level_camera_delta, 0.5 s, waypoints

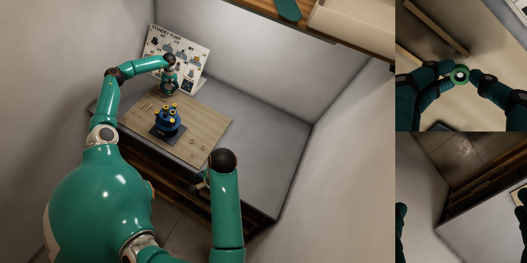R 123 786 295, 0 100 0, -49 0 87, 126, tips 0 -75 146, 12 74 147, -12 74 147. L -56 1076 1032, 1 100 0, 99 -1 14, 14, tips 0 17 145, 12 -15 146, -12 -14 147. Base. Camera 1145, 9 82 57, 99 -11 0

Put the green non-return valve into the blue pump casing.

R500500500 L511418412498434501486t500488495i500509497m500509496 B500500500
